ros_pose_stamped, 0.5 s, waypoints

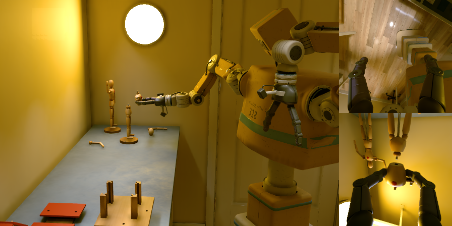R 324 -779 230, 79 -61 -8, 61 79 -1, 37, tips 0 -26 145, 0 27 146. L 229 264 336, 0 0 -100, 0 -100 0, 126, tips 0 75 146, 0 -74 147. Base. Camera 937 1134 660, -37 -90 -24, -93 38 1
right_pose: {position: {x: 0.3239, y: -0.7787, z: 0.2295}, orientation: {x: 0.233, y: 0.699, z: -0.220, w: 0.640}}
right_gripper: {position: 0.0370}
right_thumb: {thumb_x: 0.0000, thumb_y: -0.0262, thumb_z: 0.1450}
right_index: {index_x: 0.0000, index_y: 0.0274, index_z: 0.1458}
left_pose: {position: {x: 0.2286, y: 0.2637, z: 0.3361}, orientation: {x: -1.000, y: 0.000, z: 0.001, w: 0.001}}
left_gripper: {position: 0.1261}
left_thumb: {thumb_x: 0.0000, thumb_y: 0.0746, thumb_z: 0.1460}
left_index: {index_x: 0.0000, index_y: -0.0740, index_z: 0.1465}
base: {forward: 0.0000, left: 0.0000, turn_left: 0.000}

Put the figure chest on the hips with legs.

right_pose: {position: {x: 0.3696, y: -0.8100, z: 0.2414}, orientation: {x: 0.224, y: 0.650, z: -0.233, w: 0.688}}
right_gripper: {position: 0.0225}
right_thumb: {thumb_x: 0.0000, thumb_y: 0.0073, thumb_z: 0.1293}
right_index: {index_x: 0.0000, index_y: -0.0196, index_z: 0.1208}
left_pose: {position: {x: 0.2288, y: 0.2634, z: 0.3362}, orientation: {x: -1.000, y: 0.000, z: 0.002, w: 0.002}}
base: {forward: -0.0003, left: 0.0002, turn_left: 0.000}
